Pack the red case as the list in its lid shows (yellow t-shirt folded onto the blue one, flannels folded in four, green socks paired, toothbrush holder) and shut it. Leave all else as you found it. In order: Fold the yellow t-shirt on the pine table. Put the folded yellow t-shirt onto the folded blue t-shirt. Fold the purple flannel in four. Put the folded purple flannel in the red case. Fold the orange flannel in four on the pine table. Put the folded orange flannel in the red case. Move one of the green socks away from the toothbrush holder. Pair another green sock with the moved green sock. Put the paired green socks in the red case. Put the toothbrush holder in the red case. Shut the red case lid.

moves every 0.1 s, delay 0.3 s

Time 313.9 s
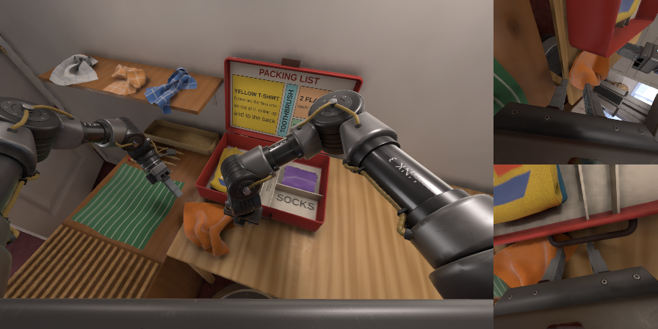C551 R497666324497599515595507471042e547567334 L440659343558564451549423458030e392565326 E500552

hold
R501504501 L503505497
R501508501 L505509495500500500497
R501509501 L506511494
R501508501 L505509495
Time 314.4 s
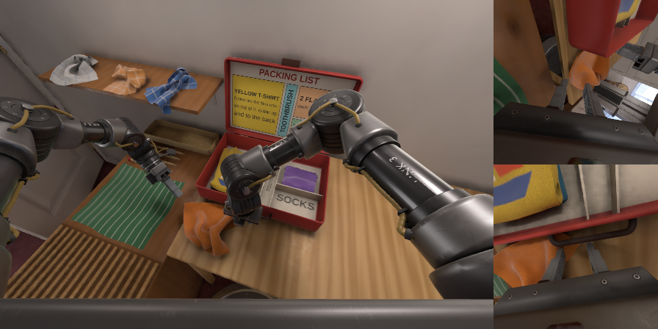C551 R497666324497599515595507471042e547567334 L440659343558564451549424458030e392566326 E500552

R501507501 L505509495
R501506500 L505508495
R500505500 L506507495
R500505500 L506507495
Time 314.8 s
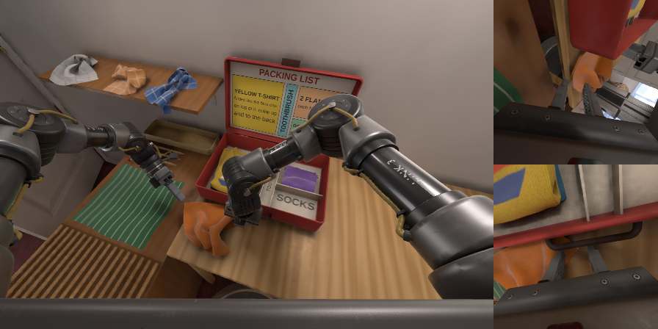C551 R498670324498599515595507471042e548570334 L442663340558564450549423458027e393569325 E500552

R500504500 L507507494
R500503500 L507506494
L506505495
R500500500500499500494 L505505495
